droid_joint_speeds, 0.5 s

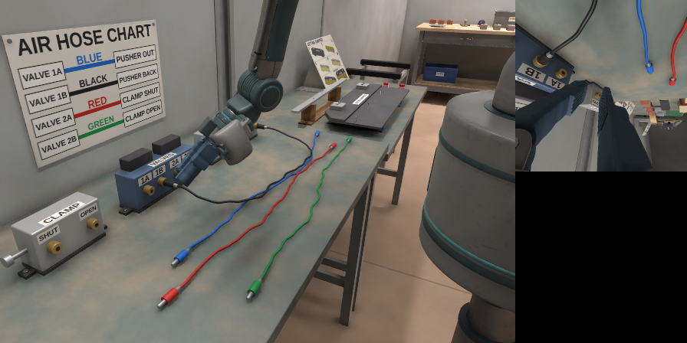R joints -26 61 105 -60 -37 24, 533 390 970, 20 68 -71, -93 37 9, 24. Torso joints 412. Base. Camera -148 726 1346, 71 -56 -44, -62 -79 0

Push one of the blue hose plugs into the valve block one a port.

[-0.03, 0.14, -0.25, -0.95, -0.19, 0.38, 0.73, 0.000, 0.000, 0.000, 0.000]
